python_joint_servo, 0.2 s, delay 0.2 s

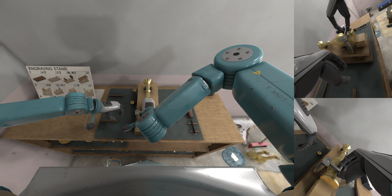R joints 93 5 -116 126 35 -101 129, 366 -4 205, 22 -2 -98, 98 -2 22, 4, tips 15 36 124, 24 54 125, 7 54 125. L joints 66 63 -91 127 50 -42 23, 369 167 152, 0 0 -100, -63 78 0, 27, tips 15 -26 125, 24 -68 126, 6 -68 125. Torso joints 413. Base. Head 0 52. Camera 112 0 643, 61 0 -79, 0 -100 0
right.servo_j([1.625, 0.082, -2.031, 2.199, 0.614, -1.768, 2.253])
right.gripper.move(0.004)
right.move_thumb(0.015, 0.036, 0.124)
right.move_index(0.024, 0.054, 0.125)
right.move_middle(0.007, 0.054, 0.125)
left.servo_j([1.155, 1.096, -1.594, 2.212, 0.880, -0.738, 0.408])
left.gripper.move(0.027)
left.move_thumb(0.015, -0.026, 0.125)
left.move_index(0.024, -0.068, 0.126)
left.move_middle(0.006, -0.068, 0.125)
torso.move(0.413)
base.move(0.000, 0.000, 0.000)
head.move(-0.001, 0.909)

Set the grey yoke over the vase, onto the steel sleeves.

right.servo_j([1.620, 0.078, -2.032, 2.197, 0.612, -1.772, 2.256])
right.gripper.move(0.000)
right.move_thumb(0.016, 0.048, 0.120)
right.move_index(0.023, 0.050, 0.124)
right.move_middle(0.006, 0.047, 0.122)
